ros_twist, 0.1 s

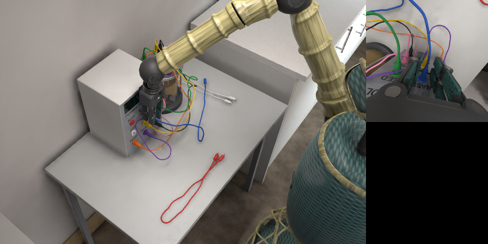R 745 -66 197, 6 -2 -100, 32 95 0, 26. Base. Camera 357 805 1283, 19 -62 -76, -95 -31 2

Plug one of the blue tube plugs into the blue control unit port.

twist: {linear: {x: -0.042, y: 0.017, z: 0.104}, angular: {x: 0.00, y: 0.00, z: 0.00}}
gripper: {position: 0.026}
cmd_vel: {linear: {x: 0.000, y: 0.000}, angular: {z: 0.00}}
